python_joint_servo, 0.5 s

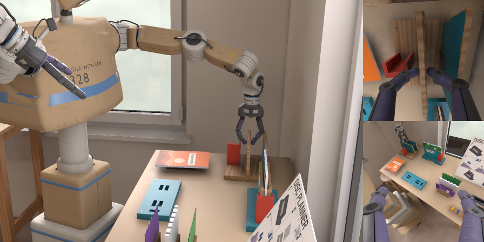R joints 44 123 -20 130 -31 50 -159, 287 -319 1265, 38 64 -67, 76 -63 -17, 126, tips 0 -74 146, 0 74 147. L joints 90 15 -135 29 -64 38 -50, 520 373 918, -1 0 -100, 96 28 -1, 13, tips 0 14 146, 0 -16 146. Torso joints 574. Base. Camera 954 -1121 1500, -41 86 -31, 90 43 0
right.servo_j([0.775, 2.143, -0.355, 2.267, -0.539, 0.880, -2.766])
right.gripper.move(0.126)
right.move_thumb(0.000, -0.074, 0.146)
right.move_index(0.000, 0.074, 0.147)
left.servo_j([1.564, 0.258, -2.353, 0.501, -1.109, 0.664, -0.873])
left.gripper.move(0.013)
left.move_thumb(0.000, 0.014, 0.146)
left.move_index(0.000, -0.016, 0.146)
torso.move(0.574)
base.move(0.000, 0.000, 0.000)

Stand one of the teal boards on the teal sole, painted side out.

left.servo_j([1.568, 0.261, -2.348, 0.506, -1.113, 0.658, -0.875])
left.gripper.move(0.000)
left.move_thumb(0.000, -0.013, 0.133)
left.move_index(0.000, 0.020, 0.126)
